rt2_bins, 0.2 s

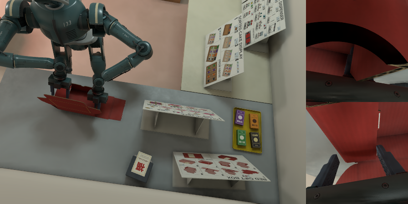R 434 -8 91, 49 -19 -85, 18 98 -11, 72. L 496 198 20, 55 -11 -82, 20 98 0, 2. Base. Camera 927 428 1313, -35 8 -93, 2 100 8

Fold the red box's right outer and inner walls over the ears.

0 127 123 127 136 126 128 70 128 128 128 128 128 128 254 128 128 128
